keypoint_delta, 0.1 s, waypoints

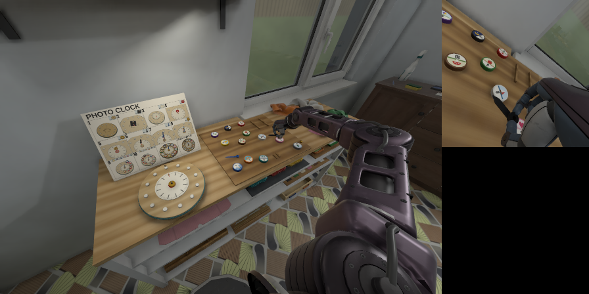R 279 460 590, 0 100 3, -19 -3 98, 5, tips 15 26 90, 16 49 92, 6 38 53, -8 34 48, -18 34 44. Base. Camera 555, 0 67 74, 100 0 0

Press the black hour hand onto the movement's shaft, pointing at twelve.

R502502502498499504500500494t500508496i501491495m500500500r500500500l500501499 B498525503
